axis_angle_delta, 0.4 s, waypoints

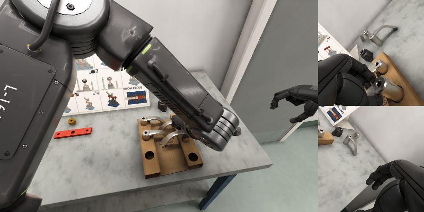R 493 -284 1043, 11 9 -99, 76 64 14, 44, tips 13 11 104, 20 67 105, 5 68 105, -9 34 55, -18 32 50. L 433 -7 957, 6 12 -99, -90 -41 -11, 14, tips 12 -25 105, 20 -52 106, 5 -51 105, -8 -36 49, -18 -34 44. Base. Camera 134 14 1348, 71 14 -69, 20 -98 0

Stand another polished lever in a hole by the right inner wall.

right position: 0.0 0.0 0.0; gripper: 4.4; thumb: 0.0 0.0 0.0; index: 0.0 0.0 0.0; middle: 0.0 -0.1 0.0; ring: 0.0 0.0 -0.1; little: 0.0 0.0 0.0
left position: 0.0 0.0 -2.3; rotation: -0.71 -0.57 0.42 0.3; gripper: 0.0; thumb: 0.1 -0.8 -0.3; index: 0.0 0.5 -0.2; middle: 0.0 0.3 -0.1; ring: 0.0 0.0 0.0; little: 0.0 0.0 0.0
base: 0.0 0.0 0.0
